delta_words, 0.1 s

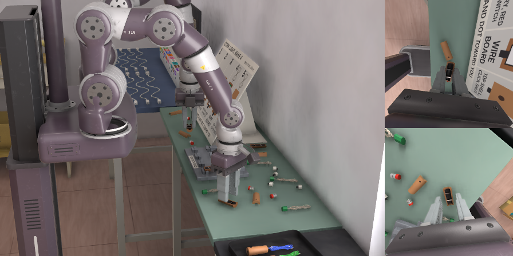R 97 689 1307, 0 100 0, -64 0 -77, 33. L -8 664 1764, -1 100 5, 100 1 6, 19. Base. Camera 722, 0 36 93, 100 0 0

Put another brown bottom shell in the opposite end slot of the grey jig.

R right 0 L right 11 down 1 near 37 cw 26 close 3 B500500500
